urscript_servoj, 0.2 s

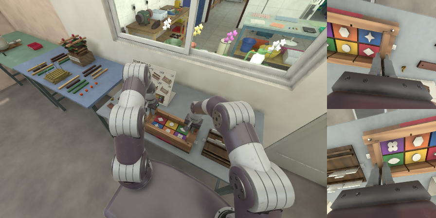R joints -34 41 25 76 0 38 34, 440 72 123, 0 0 -100, 0 100 0, 11. L joints 24 33 32 83 0 33 -25, 442 363 123, -1 0 -100, 0 100 0, 11. Torso joints 824. Base. Camera 10 38 836, 55 29 -78, 47 -88 0
servoj([-0.6000, 0.7221, 0.4395, 1.3192, 0.0056, 0.6565, 0.5958]) # right
rq_move(225) # right
servoj([0.4273, 0.5705, 0.5651, 1.4427, 0.0034, 0.5678, -0.4351]) # left
rq_move(225) # left
set_torso([0.824])
set_base([0.000, 0.000, 0.0000])

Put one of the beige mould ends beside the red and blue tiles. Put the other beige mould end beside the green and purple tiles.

servoj([-0.5967, 0.7334, 0.4412, 1.3126, 0.0056, 0.6503, 0.5925]) # right
rq_move(255) # right
servoj([0.4285, 0.5810, 0.5685, 1.4378, 0.0036, 0.5590, -0.4368]) # left
rq_move(255) # left
set_base([0.000, 0.000, 0.0001])
